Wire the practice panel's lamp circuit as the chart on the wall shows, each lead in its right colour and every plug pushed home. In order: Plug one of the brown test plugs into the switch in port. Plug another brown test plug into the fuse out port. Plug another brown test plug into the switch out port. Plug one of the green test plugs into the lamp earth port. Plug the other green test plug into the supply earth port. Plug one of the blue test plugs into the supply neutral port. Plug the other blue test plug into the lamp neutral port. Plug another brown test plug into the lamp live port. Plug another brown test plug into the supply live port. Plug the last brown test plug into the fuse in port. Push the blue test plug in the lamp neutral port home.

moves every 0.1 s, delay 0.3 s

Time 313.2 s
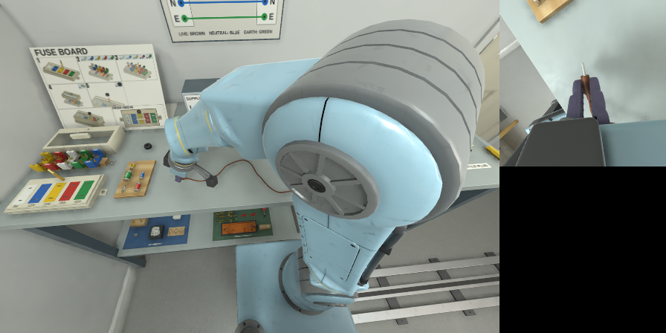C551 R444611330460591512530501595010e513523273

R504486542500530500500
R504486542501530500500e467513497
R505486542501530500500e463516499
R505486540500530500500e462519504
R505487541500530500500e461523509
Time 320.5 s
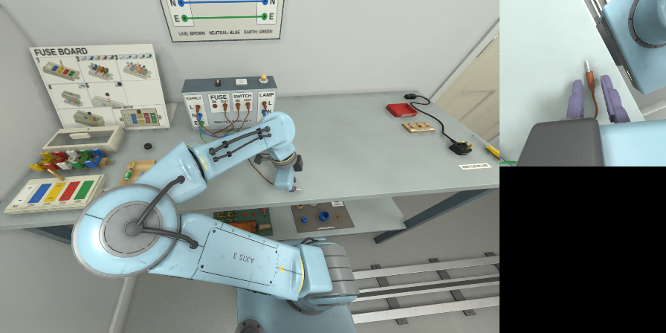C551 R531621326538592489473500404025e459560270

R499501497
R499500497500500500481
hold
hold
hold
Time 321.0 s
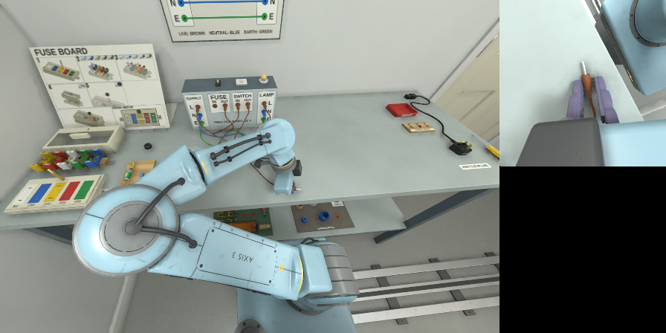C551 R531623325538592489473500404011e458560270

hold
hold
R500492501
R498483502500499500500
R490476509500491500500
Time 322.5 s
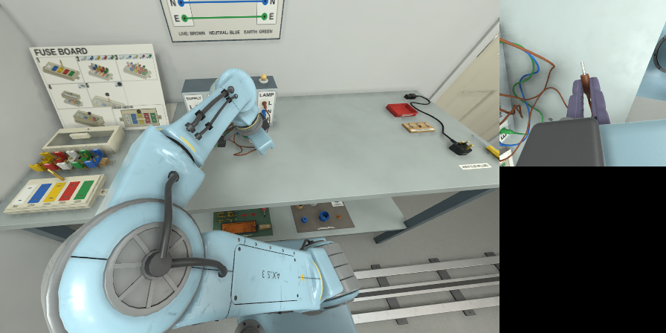C551 R500596351533591524559499420010e473545258

R462492531500468500500
R462494531500468501500
R461497531501468501500
R463499530501469501500
R464501531501470500500
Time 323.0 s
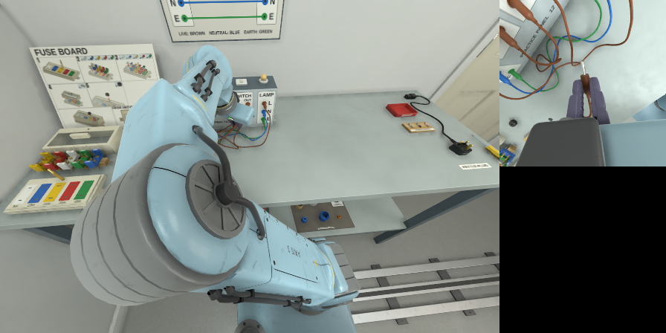C551 R481591367516591538593499463010e484536267

R473510528501478500500
R482518524501486501500
R491517520500493501500
R498510515e492508514
R500506508
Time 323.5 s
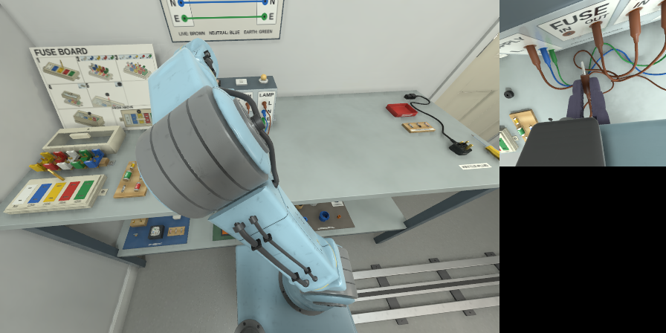C551 R464595383496591542600500510010e486536282

R500503504
hold
hold
hold
R500500505499500500500
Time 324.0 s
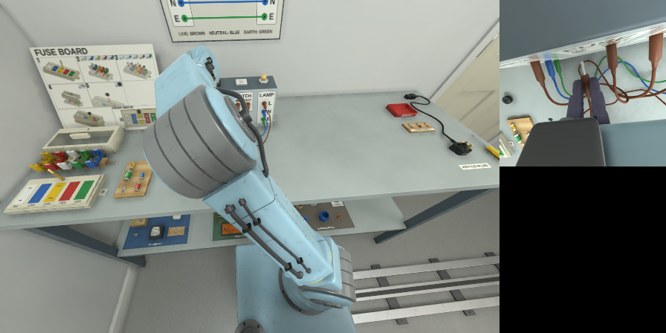C551 R463597386496591542599500510010e484538286

R499500510498500500500
R499501512498500500500
R500500511
R499500512
R499501513
R499501513
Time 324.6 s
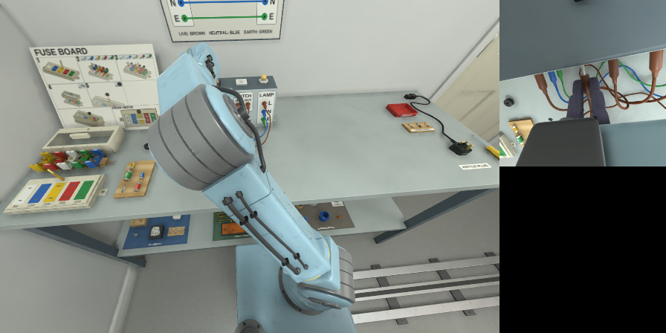C551 R463597391496592540599500510010e483540291

R500501513
R500501510
hold
hold
R500501504
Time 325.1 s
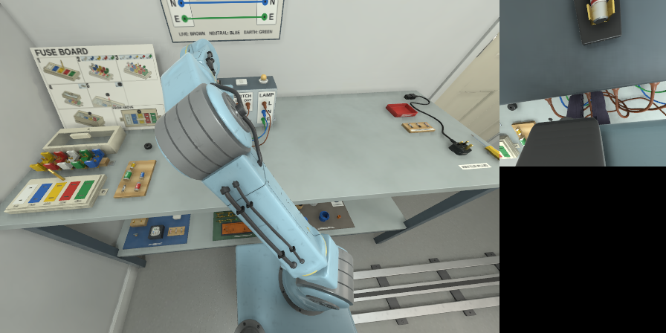C551 R463596395496592538600500510010e482542296

R500501500
R500501499
hold
hold
R500500499500500500510
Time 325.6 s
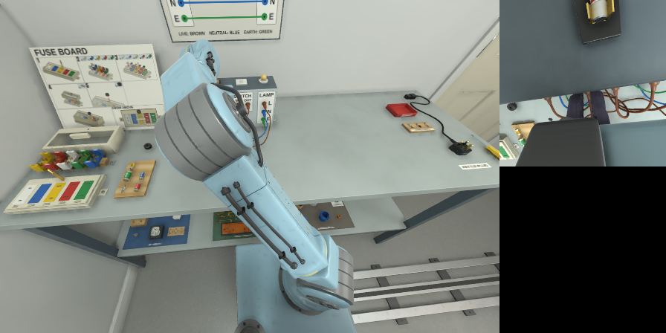C551 R463597394496592540599500510010e483542294

R500500499500500500509
hold
hold
R500496499
R498488497
R500479492500500500507
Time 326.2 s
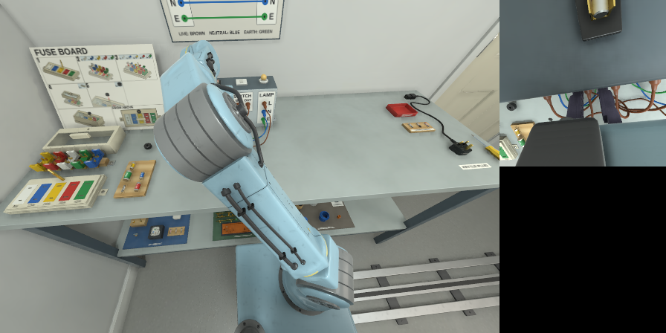C551 R463597394496592540599500510019e483541294

R508471485
R516463477500500500519
R522458471e525478473
R523460470500500499514
R521465474
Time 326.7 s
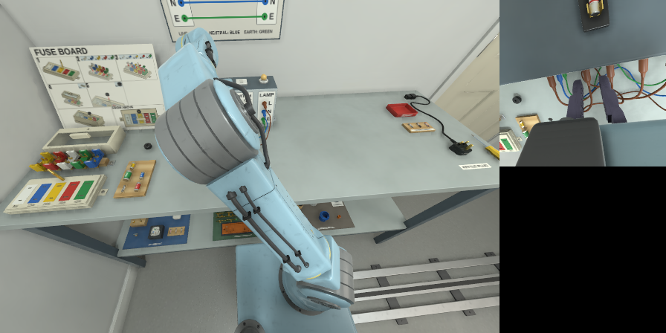C551 R466584387495591540599500510033e489535288

R517473479499500500505
R512481486
R506489492
R502496497
hold
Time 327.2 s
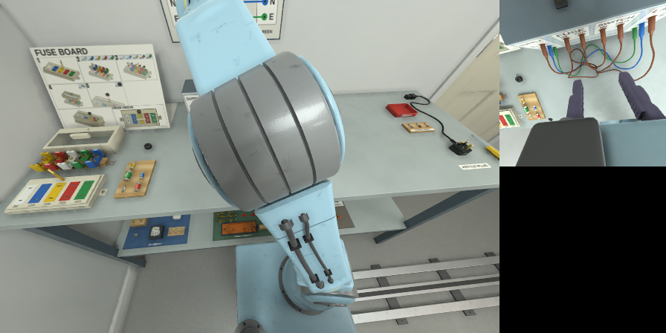C551 R475568375495592540599500510050e503527277

hold
R506503502500500503497
R514506506500500507492
R524510510499500513500
R529515513499500517493
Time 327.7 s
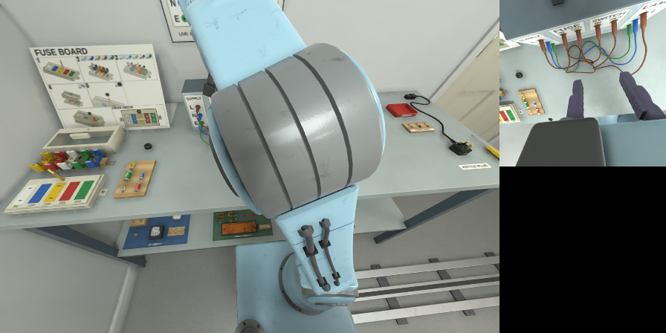C551 R477566374494592539599502510048e505526276

R535518515499500519500
R536520515498500521492e518498513
R538523516498501522500e502503518
R538525517499501521500e491507526
R538526517499500521494e486511536
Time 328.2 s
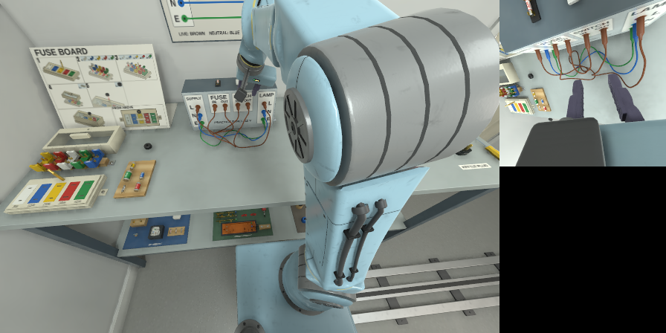C551 R493575381465586537594533510028e518523281

R538527516499500520500e485517546
R535528516499500519495e491520551
R528527515499500517500e503518548
R520525513499501514500e509515539
R506518509499501508500
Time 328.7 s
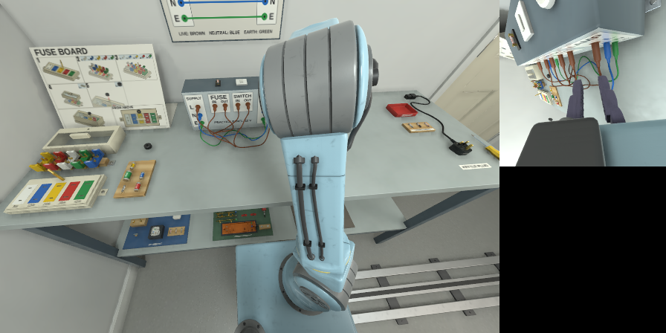C551 R515591391433566535572569507017e512530302

R497511505500500503500
R496505503
R499502501
hold
hold
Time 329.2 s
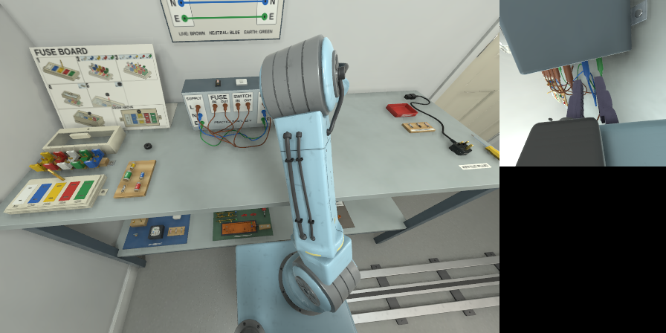C551 R518598395427558535564577507017e514535314

hold
R494504502
R487508504
R484511506
R485510506
R487509505
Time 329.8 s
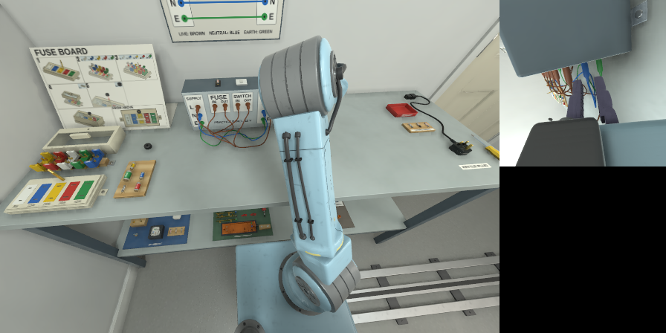C551 R516599396427558535564577506017e512536315

R490507504
R495505503
hold
R501501500
R502501500
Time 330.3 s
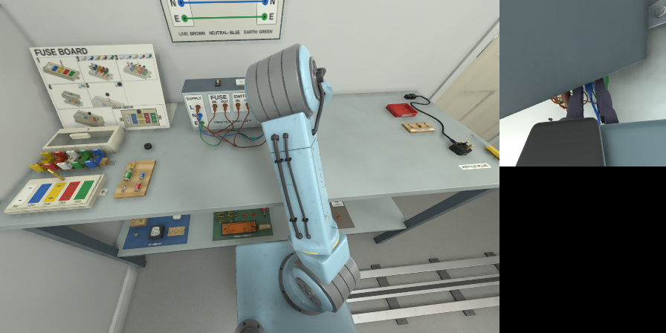C551 R509604398427558535564577506017e508539317

R501501500
hold
hold
R501501500500500500484
hold
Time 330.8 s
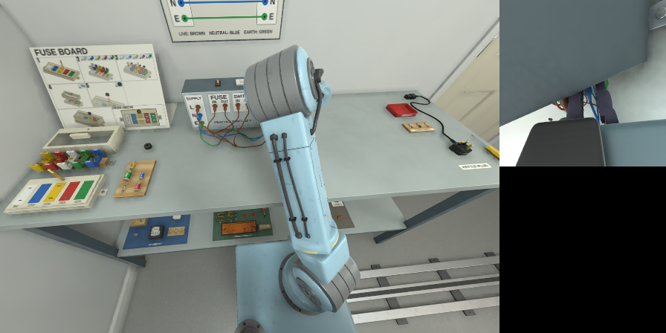C551 R509604398427558535564577507017e508539318

hold
hold
hold
R500500500
R500500501
R500500503
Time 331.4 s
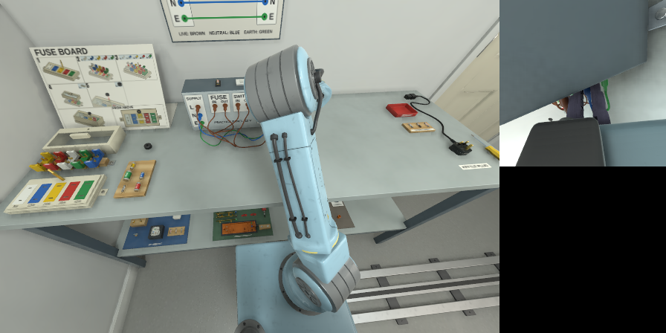C551 R509604398426558535564577507010e509539318

R500500505
R500500507
R499500507
hold
hold
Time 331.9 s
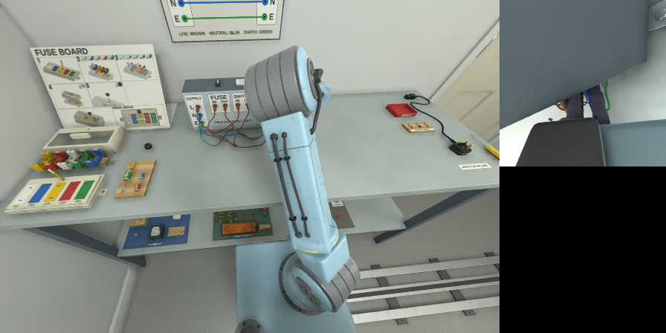C551 R509604399426558534564577506010e509539319

R500501503
R500501500e496500498
R500501499
hold
hold
R500500500500500500500
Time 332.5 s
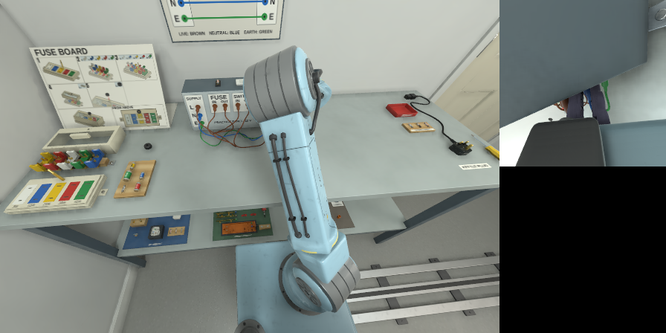C551 R509604399427558535564577507010e508539318

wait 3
R500500500500500500510
R500500500500500500506
hold
hold
R502499499
R506495496499500500500
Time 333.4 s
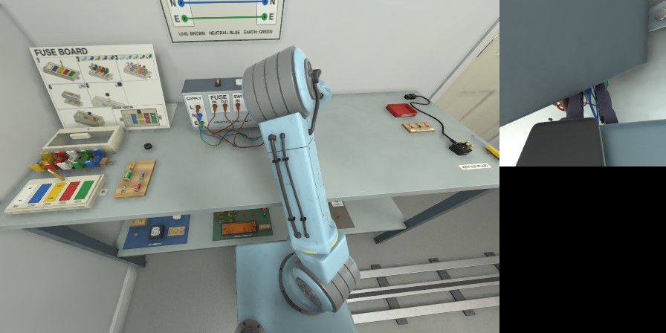C551 R509604399426558536564577507016e508539318

R512490492
R519484489
R518479487500500497506
R509472484501500491500
R495470483501499485515
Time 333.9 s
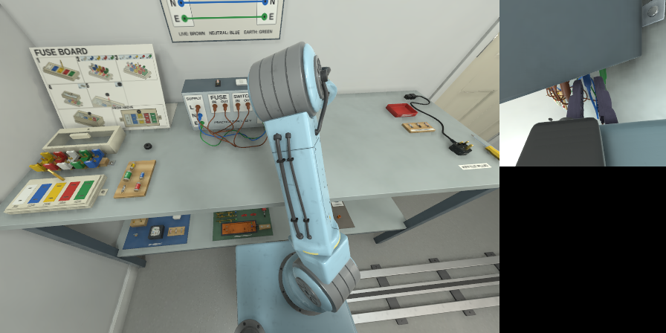C551 R514600395426558535564577506016e512536315

R484470482501499481500e502480451
R479472483502500480513e512480449
R477471484503500480500e519482452
R477472484502500480500e523486461
R477474485502500481506e519491470
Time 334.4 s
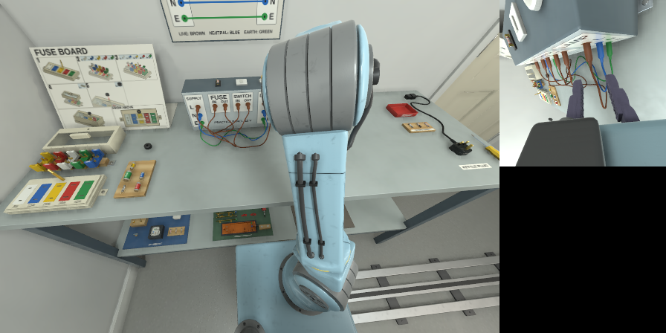C551 R511585386445575536582556508038e516525292

R480475487502500482500e510495479
R484480490502501486503e501498487
R488486492501501490500e497500492
R492492494500500494500e496501496
Re497500499
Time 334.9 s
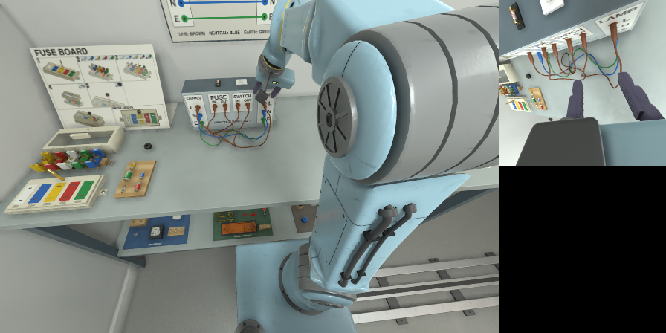C551 R500571379473587540596525510050e524521277

hold
hold
hold
hold
hold
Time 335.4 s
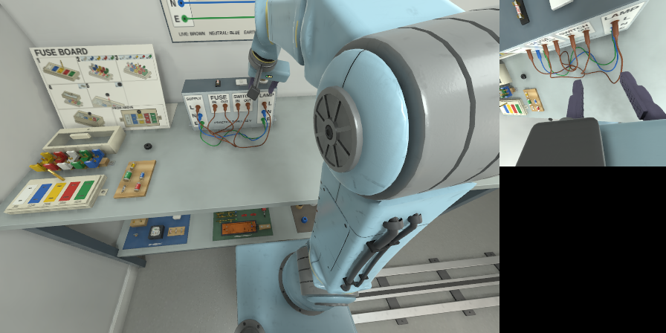C551 R498569377478589540597520510050e523521276

hold
hold
hold
hold
hold
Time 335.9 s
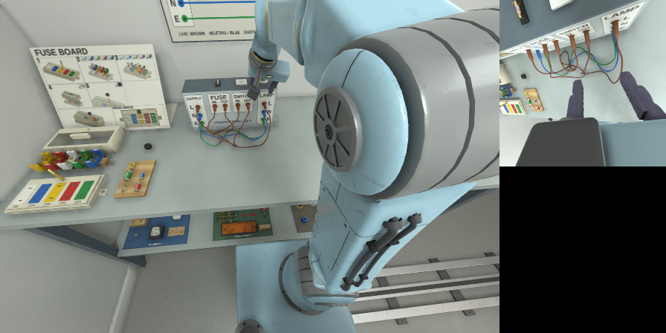C551 R498569377478589540597520510050e523521276

hold
hold
hold
hold
hold
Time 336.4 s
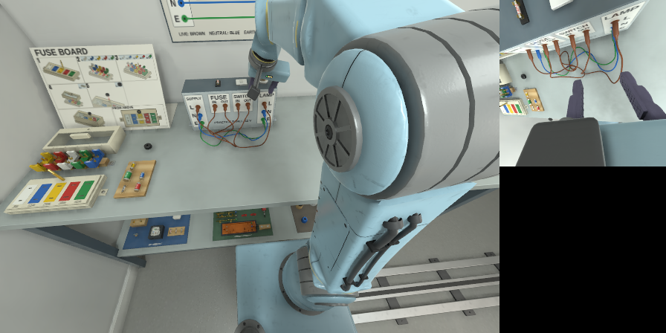C551 R498569377478589540597520510050e523521276

done
